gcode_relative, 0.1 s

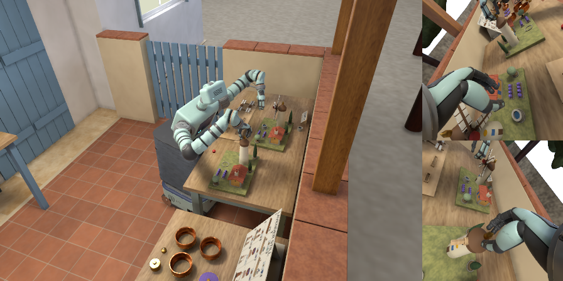R 558 -136 218, 0 0 -100, 46 89 0, 22, tips 12 22 104, 20 57 105, 5 57 105. L 473 228 202, 0 0 -100, -70 71 0, 23, tips 13 -21 104, 20 -57 106, 5 -57 105. Base. Camera 1211 -1339 1231, -47 64 -60, 82 57 -4

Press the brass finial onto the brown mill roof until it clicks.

T1 G91 G1 X0.5 Y0.2 Z-1.2 A0.0 B0.0 C0.0 S21.7
T1 M100 (thumb) -0.1 1.4 0.0
T1 M100 (middle) 0.0 -1.1 0.0
T2 G91 G1 X0.0 Y0.0 Z0.0 A0.0 B0.0 C0.0 S23.8
